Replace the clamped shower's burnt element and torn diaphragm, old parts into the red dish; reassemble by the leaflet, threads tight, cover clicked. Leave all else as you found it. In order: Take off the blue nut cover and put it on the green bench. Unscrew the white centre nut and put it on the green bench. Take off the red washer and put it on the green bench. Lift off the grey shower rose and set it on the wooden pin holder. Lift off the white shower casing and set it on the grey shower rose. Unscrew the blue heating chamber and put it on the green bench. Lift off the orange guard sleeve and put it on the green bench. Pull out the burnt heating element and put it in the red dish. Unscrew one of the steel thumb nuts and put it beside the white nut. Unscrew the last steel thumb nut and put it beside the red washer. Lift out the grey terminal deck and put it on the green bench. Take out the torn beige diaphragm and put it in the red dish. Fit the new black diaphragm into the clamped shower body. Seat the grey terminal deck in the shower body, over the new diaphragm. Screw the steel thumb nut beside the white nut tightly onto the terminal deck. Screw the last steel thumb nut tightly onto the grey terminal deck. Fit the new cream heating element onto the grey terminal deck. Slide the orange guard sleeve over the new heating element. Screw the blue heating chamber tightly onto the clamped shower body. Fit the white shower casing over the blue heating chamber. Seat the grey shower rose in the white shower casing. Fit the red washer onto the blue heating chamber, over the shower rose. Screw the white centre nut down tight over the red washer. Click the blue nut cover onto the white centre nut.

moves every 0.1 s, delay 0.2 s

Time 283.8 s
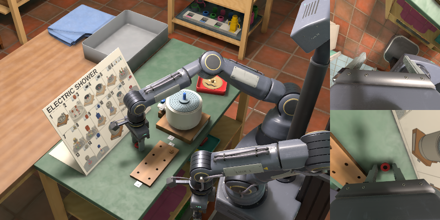C545 R466820521500600500447500585043e535748557 L518795431500600500515500599110e591710422

R501499500500500500460
R501499500499500500460
hold
R502499501500500500460
hold
hold
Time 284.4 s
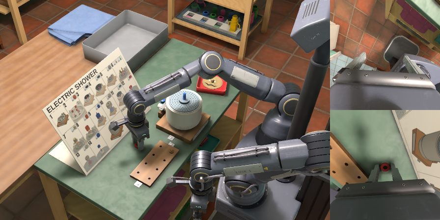C545 R466820521500600500447500585027e535748558 L518795431500600500515500599110e591710422

R501499500
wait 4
R504487503
R510474506
R520461513
R530455519
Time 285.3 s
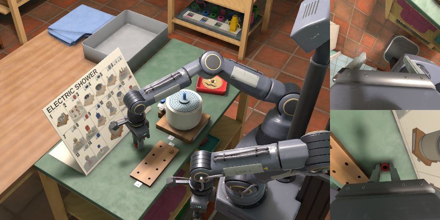C545 R467819522500600500447500585026e535747558 L518795431500600500515500599110e591710422

R536452523
R540453524e535466530
R541454526
R543454528
R543456527
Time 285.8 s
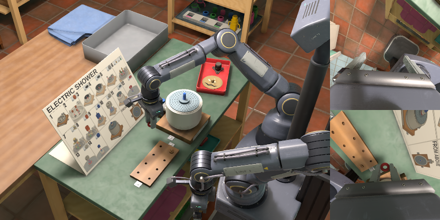C545 R481797531500600500447500585026e549730570 L518795431500600500515500599110e591710423

R544458527
R541464526
R538471524
R529485519e532490511
R520500512e520496509
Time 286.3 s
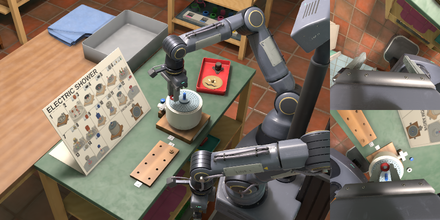C545 R505773546500600500447500585026e577713582 L518795431500600500515500599110e591709422

R510512506e509500506
R504515502e502502504
R501511500
hold
hold
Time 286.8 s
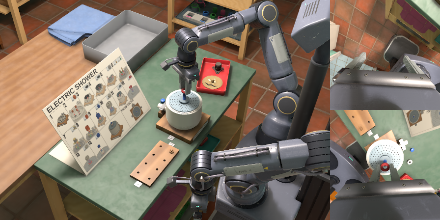C545 R512776550500600500447500585026e582713585 L518795431500600500515500599110e591710422

hold
hold
hold
R500500500
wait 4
R500500500
hold
R501501500
R501501500
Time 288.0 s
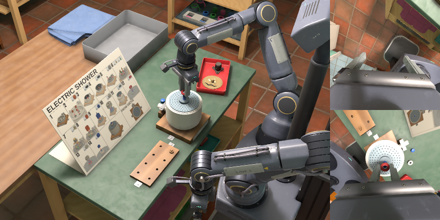C545 R512777550500600500447500585026e581713585 L518795431500600500515500599110e591710423

R501501500
R501501500
R501502500
R501503500
R501504500
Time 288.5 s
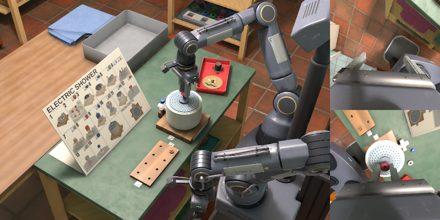C545 R512777550500600500447500585026e581713585 L518795431500600500515500599110e591710422

R501504500
R501505500
R501505500
R501505500
R501505500
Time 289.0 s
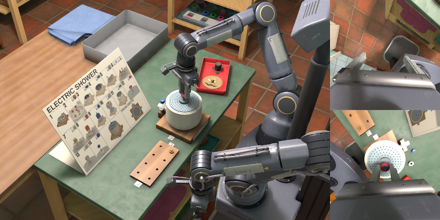C545 R512780550500600500447500585026e581713585 L518795431500600500515500599110e591710422

R501505500
R501505500
R501505500
R501505500
R501505500
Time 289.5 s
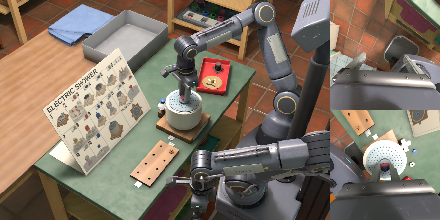C545 R512783550500600500447500585026e581714586 L518795431500600500515500599110e591710422

R500504500
hold
R501499500
hold
hold
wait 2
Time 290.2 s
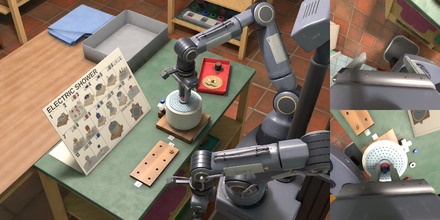C545 R512784550500600500447500585026e580714586 L518795431500600500515500599110e591710422

hold
R500500500500500500512
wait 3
R501498499
R501490499
R501479500
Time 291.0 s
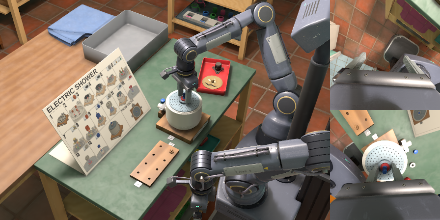C545 R512784550500600500447500585038e580714586 L518795431500600500515500599110e591710422

R501470501500499501500
R501468502500497501507
R500473510500495500500
R499483521500492499500
R497502534500486500500
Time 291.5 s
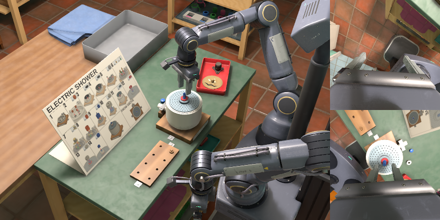C545 R511771552500600500444500583038e583712584 L518795431500600500515500599110e591710422

R496520543500481500500
R496535546500478500500
R496542546500475500500e500522527
R496546543501474500500e498525527
R496548541501474501500
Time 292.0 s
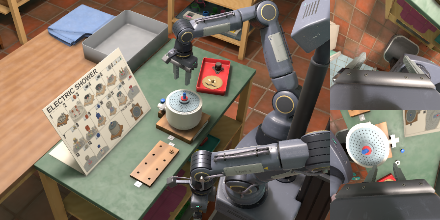C545 R510782573500600499420501560045e585718593 L518795431500600500515500599110e591710422

R496549536500476501500
R497548532500479500500
R498540523501486500500
R499529513501492501500
R500515504500496501500
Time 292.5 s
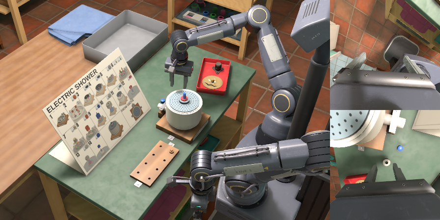C545 R508807590501600500403501525045e582731604 L518795432500600500515500599110e591710422

R501506501
hold
hold
R501505499
R501512499
R501516500e496509504
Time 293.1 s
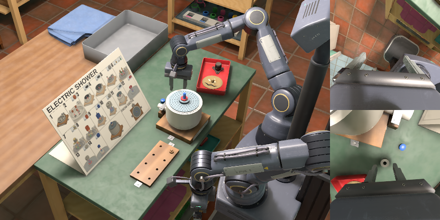C545 R507811592500600500402500521045e582733606 L518795431500600500515500599110e591710423

R500515499e496509504
R500513499e497507503
R501509500e498504502
R501505500e499502501
R501501500e500500500
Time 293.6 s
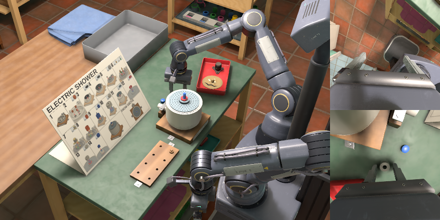C545 R507818592500600500402500521045e581736607 L518795431500600500515500599110e591710422

hold
R501499500501500500460
R501499500501500500460
R501499499500500500460
hold
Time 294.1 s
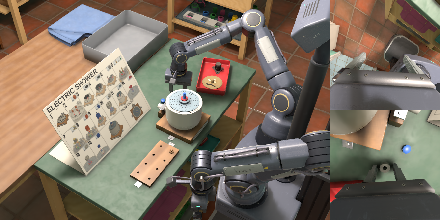C545 R508820592500600500402500521045e580737607 L518795431500600500515500599110e591710423

R501499500500500500462
hold
hold
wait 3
R501488499500495500500
R501475498500487500500
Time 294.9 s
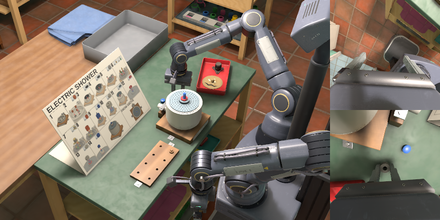C545 R508819592500600500402500521027e580737607 L518795431500600500515500599110e591710422

R501461493500474500500
R501452489500461500500e507490497
R502448483500451500500e506491497
R504451479500447500500e503493496
R504456474500446500500e499494494
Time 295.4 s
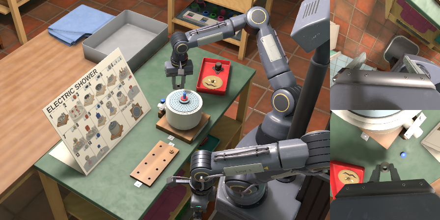C545 R508800588500600500405500469027e583732605 L518795431500600500515500599110e591709422

R504461472500446500500e496495494
R504463469500445500500e493496494
R505465466500445500500e489498493
R505466460500445500500e486498491
R505470458500447500500e483498489
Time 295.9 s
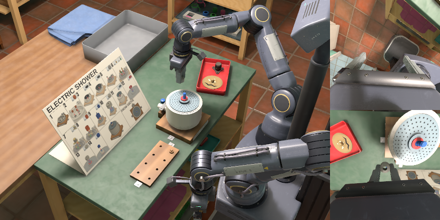C545 R509779572500600500473500404027e581729602 L518795431500600500515500599110e591710422

R506475455500451500500e480499488
R506484458500460500500e480502489
R504498470500473500500e482508495
R503511483500484500500e485515502
R502518493e490516506
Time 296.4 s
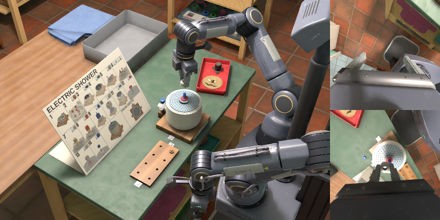C545 R511769552500600500548500413027e572730597 L518795431500600500515500599110e591710422

R501516498500498500500
R501510500
hold
hold
hold
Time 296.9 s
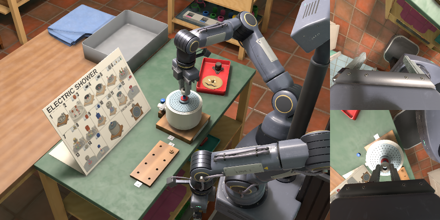C545 R512775550500600500554500416027e570734599 L518795431500600500515500599110e591710422

hold
R501500500
R501501500
hold
R501501500
R501501500
R501502500
hold
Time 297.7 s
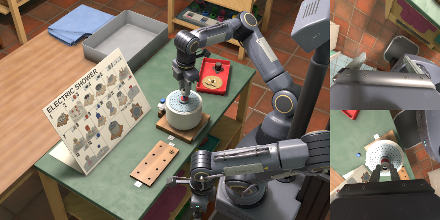C545 R512776550500600500554500416027e570735600 L518795431500600500515500599110e591710422

R501502500
R501503500
R501505500
R501505500
R501505499
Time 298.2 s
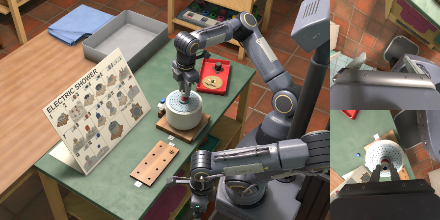C545 R512778550500600500554500416027e570735600 L518795431500600500515500599110e591710422

R501505499
R501505500
R501505500
R501504500
hold
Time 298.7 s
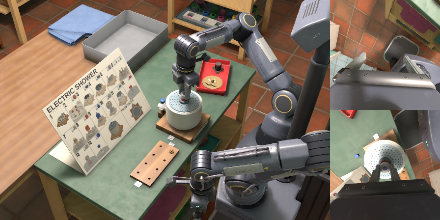C545 R512781550500600500554500416027e569736601 L518795431500600500515500599110e591710422

hold
R501500500500525500500
R501500500500550500500e508486495
R501500500500561501500
R501500500500563500500
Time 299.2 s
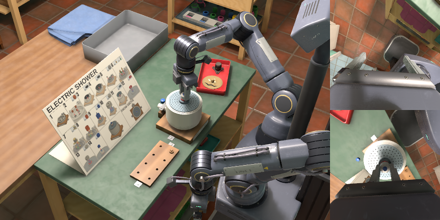C545 R512781550500600500523500403027e571734600 L518795431500600500515500599110e591710423

R501500500500563500500e509482491
R501500499500562500500
R501500499500563500500
R501500499500563500500e508484488
R501500499500563500500
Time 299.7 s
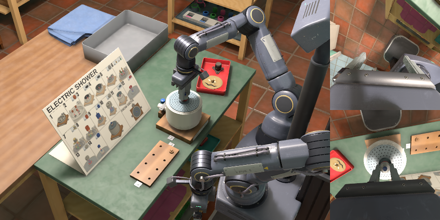C545 R512782550500600500430500428027e575726596 L518795431500600500515500599110e591710422

R501500499500563500500
R500500499500562500500e507485488
R500500499500562500500
R500500499500562500500
R500500499500564501500e506488487
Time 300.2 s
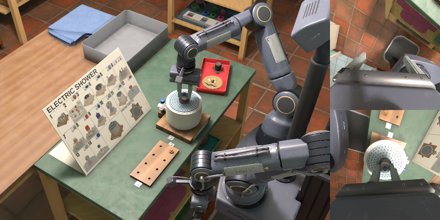C545 R512782550500600500405500532027e579717589 L518795431500600500515500599110e591710422

R500500499500562501500
R500500499500562500500
R500500499500562500500
R500500499500563501500
R500500499500563500500e504493489
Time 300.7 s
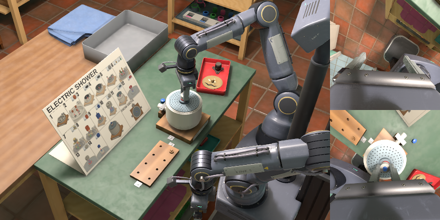C545 R512782550500600500499500600027e582710581 L519795431500600500515500599110e591710423

R500500500500563500500
R500500500500562501500
R500500500500563500500
R500500500500563500500
R500500500500563501500e502494490
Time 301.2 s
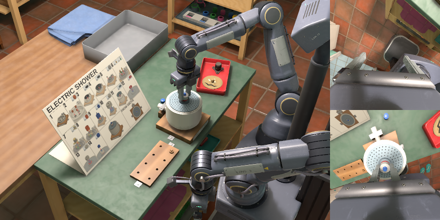C545 R512782550500600500590500544027e584706574 L518795431500600500515500599110e592710422

R500500500500563500500
R500500500500562500500
R501500500500562501500
R501500500500559500512
R501500500500538500500
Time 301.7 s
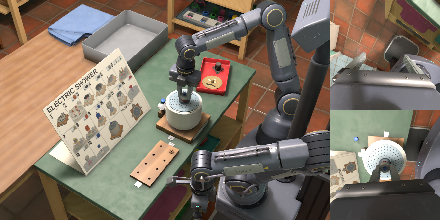C545 R512782550500600500579500439027e585703568 L518795431500600500515500599110e591710422

R501500500500514500500
hold
R501500500500500500500
hold
R500499500
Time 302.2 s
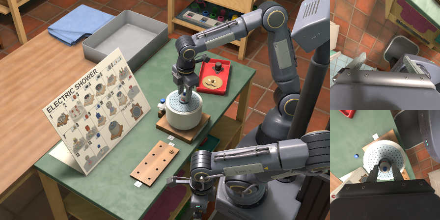C545 R512782550500600500554500416039e585702566 L518795431500600500515500599110e591710422

hold
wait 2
R501500500500475500500
R501500500500450500500e499505512
R501500500500439500500
R501499501500437500500
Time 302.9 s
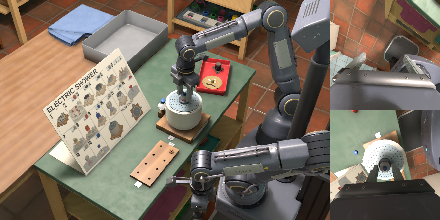C545 R512782550500600500579500438039e585703568 L518795431500600500515500599110e591710422

R501499500500438500500
R501500500500437500500
R501500500500437500500e497507514
R501499500500438500500
R501499501500437500500
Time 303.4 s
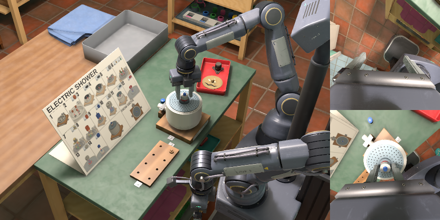C545 R512782550500600500594500533039e584705573 L518795431500600500515500599110e591710422

R501500500500437500500
R501500500500437500500e496510514
R501500500500438500500
R501500500500437500500
R501499500501439500500
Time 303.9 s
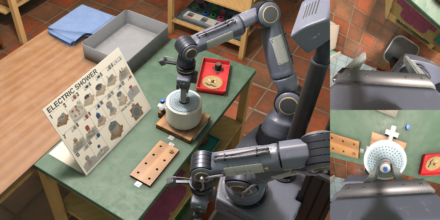C545 R512782550500600500498500600039e582710581 L518795431500600500515500599110e591710422

R501499500501438500500e494512514
R500500500500438500500
R500500500500439500500
R501499500500438500500
R501499500500436500500e493515515
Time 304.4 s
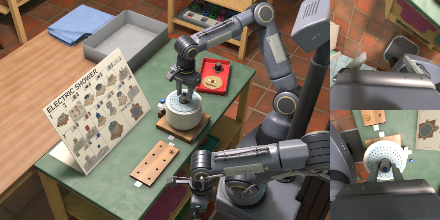C545 R512782550500600500410500544039e580716588 L518795431500600500515500599110e592710422

R501500500500437500500
R501500500500438500500
R501500500500438500500e491518512
R501499500500437500500
R501500500500437500500
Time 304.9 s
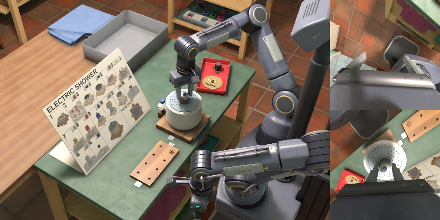C545 R512782550500600500422500437039e576724595 L518795431500600500515500599110e591710422

R501499500500437501500e490519511
R501500500500437500500
R501500500501438500500
R501500499501441500461e490519506
R501499500500462500500
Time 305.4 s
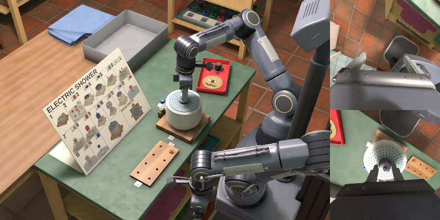C545 R512782550500600500522500403039e571734600 L518795431500600500515500599110e591710422

R501500500500485500500
R501499500
hold
hold
hold
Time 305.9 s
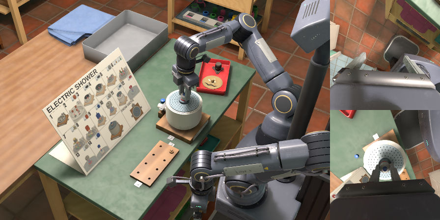C545 R512782550500600500554500416027e569737601 L518795431500600500515500599110e592710422

hold
R501499500500525500500
R501499500500550500500
R501499500500561500500e509482493
R501499500500562500500
R501499499500562501500
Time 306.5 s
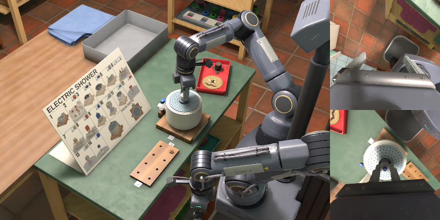C545 R512782550500600500500500400027e572732599 L518795431500600500515500599110e592710422

R501499499500564501500e510482490
R501499499500562500500
R501499499500563501500
R501499499500563501500
R500499499500561501500e507485489
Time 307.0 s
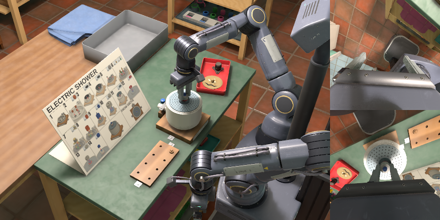C545 R512782550500600500410500457027e577722593 L518795431500600500515500599110e592710422

R500499499500562501500
R500499499500563501500
R500499499500563501500
R500499499500562501500e506489488
R500499499500562501500
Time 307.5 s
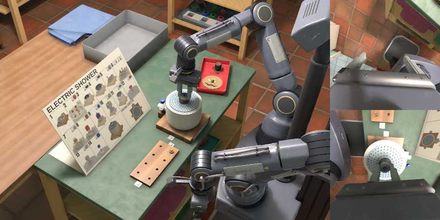C545 R512782550500600500422500562027e580714586 L518795431500600500515500599110e591710423

R500499499500563501500
R500499499500562501500
R500499499500563501500
R500499500500563500500e503492488
R500499500500563500500
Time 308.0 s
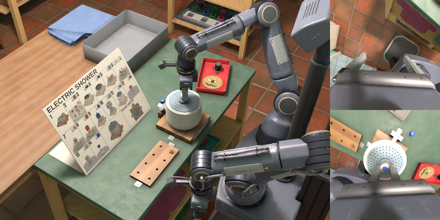C545 R512782550500600500521500598027e583709579 L518795431500600500515500599110e591710423

R500499500501562500500
R500499500500562500500
R500499500500563500500e502494489
R500499500501563500500
R500499500500563500500
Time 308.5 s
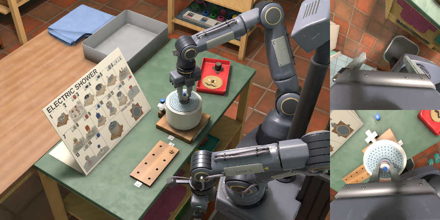C545 R512782550500600500597500523027e584705573 L518795431500600500515500599110e591710422

R501499500500562500500
R501499500500563500500
R501499500500558500512e501497491
R501499500500538500500
hold
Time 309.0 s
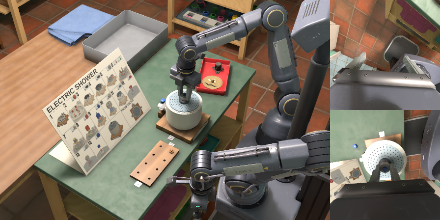C545 R512782550500600500571500430027e585703568 L518795431500600500515500599110e591710422

hold
hold
R501500500500500500500
hold
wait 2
R501500500500475500500
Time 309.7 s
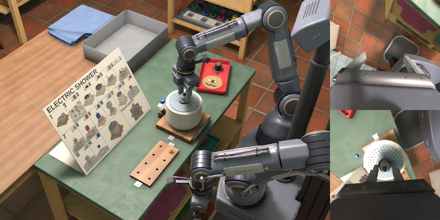C545 R512782550500600500554500416039e585702566 L518795431500600500515500599110e591710423

R500499500500450500500
R500500500500438500500
R501500500500437500500
R502500500500438500500e497506514
R501499501500437500500
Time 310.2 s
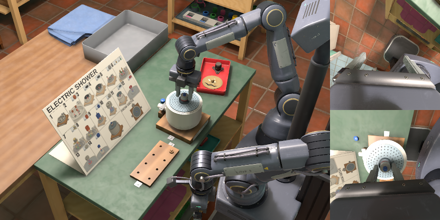C545 R512782550500600500598500478039e585704570 L518795431500600500515500599110e591710422

R500500501500437500500
R500500500500437500500
R501499499501437500500
R501499500501438500500e497509514
R501500500500438500500
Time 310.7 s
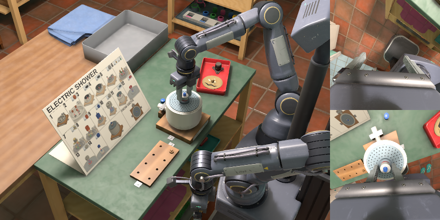C545 R512782550500600500570500571039e584707576 L518795431500600500515500599110e591710422

R501500501500438500500
R501500500500437500500
R501500500500438500500e494511514
R501500500500439500500
R501499500500438500500
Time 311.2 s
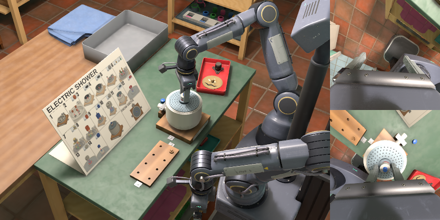C545 R512782550500600500456500590039e581712584 L518795431500600500515500599110e591710422

R501499500501438500500e493514513
R500500500501438500500
R501500500500438500500
R501499500500437500500
R501500500500437500500e491517514
